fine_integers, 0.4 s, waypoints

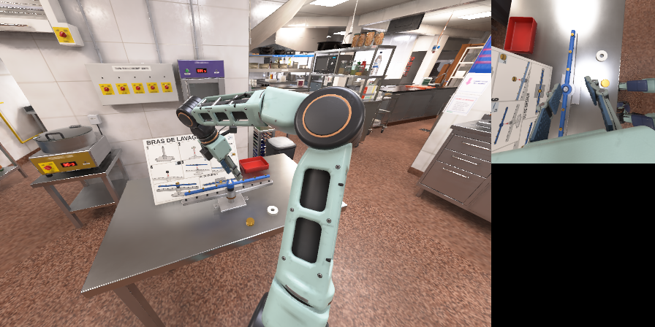R 485 -152 187, 5 -43 -90, -99 -15 2, 56. Base. Camera -3 88 551, 73 -45 -51, -52 -85 0
48487,-15155,18731,21277,-18175,4656,5574,0,0,0

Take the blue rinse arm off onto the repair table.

51357,-14896,14215,20061,-17985,5758,5575,4,2,0
